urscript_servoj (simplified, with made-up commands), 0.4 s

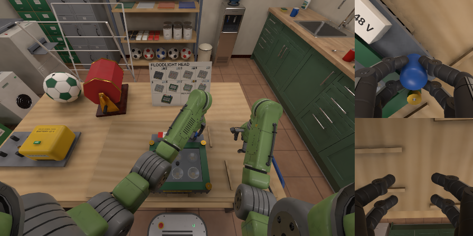R joints 18 -21 71 67 109 160 92, 445 -315 147, 0 0 -100, 100 -1 0, 52, tips 18 -34 147, 18 33 147, -18 34 147, -18 -34 147. L joints -34 17 45 46 127 138 -64, 513 -88 132, 0 0 -100, 71 -71 0, 13, tips 19 13 145, 18 -15 145, -18 -14 145, -18 14 145. Torso joints 804. Base. Head 0 52. Camera 109 -1 784, 62 0 -79, 0 -100 0
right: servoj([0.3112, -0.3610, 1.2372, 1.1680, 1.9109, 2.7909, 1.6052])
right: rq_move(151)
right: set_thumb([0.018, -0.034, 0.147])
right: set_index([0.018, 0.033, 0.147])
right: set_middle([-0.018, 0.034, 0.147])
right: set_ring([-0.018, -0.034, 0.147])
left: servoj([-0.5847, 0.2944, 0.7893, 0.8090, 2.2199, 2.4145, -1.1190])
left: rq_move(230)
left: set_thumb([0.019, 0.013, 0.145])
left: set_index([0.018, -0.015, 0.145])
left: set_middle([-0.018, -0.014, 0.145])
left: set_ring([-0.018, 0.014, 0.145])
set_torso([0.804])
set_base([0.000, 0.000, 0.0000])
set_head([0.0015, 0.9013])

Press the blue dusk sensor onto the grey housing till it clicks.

right: servoj([0.3123, -0.3612, 1.2374, 1.1680, 1.9114, 2.7908, 1.6044])
right: rq_move(150)
right: set_ring([-0.018, -0.033, 0.147])
left: servoj([-0.5858, 0.2941, 0.7750, 0.8150, 2.2318, 2.3999, -1.1074])
left: rq_move(255)
left: set_thumb([0.018, -0.004, 0.137])
left: set_index([0.018, 0.013, 0.130])
left: set_middle([-0.018, 0.013, 0.131])
left: set_ring([-0.018, -0.015, 0.130])
set_base([0.000, 0.000, 0.0001])
